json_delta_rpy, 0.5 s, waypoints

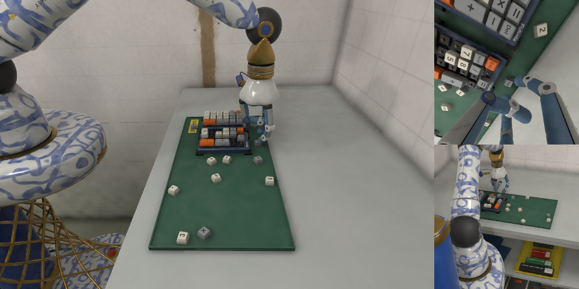R 631 71 41, -1 -1 -100, 100 -4 -1, 35, tips 0 28 102, 21 12 147, -21 12 147. Base. Camera 554 -497 372, -4 84 -54, 100 3 -3

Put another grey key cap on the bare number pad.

{"arm": {"position": {"x": 3.8, "y": -0.6, "z": 3.3}, "grip": 0.17, "thumb": {"thumb_x": 0.0, "thumb_y": -47.6, "thumb_z": 44.4}, "index": {"index_x": -3.0, "index_y": -2.0, "index_z": -0.2}, "middle": {"middle_x": 3.0, "middle_y": -2.0, "middle_z": 0.0}}}
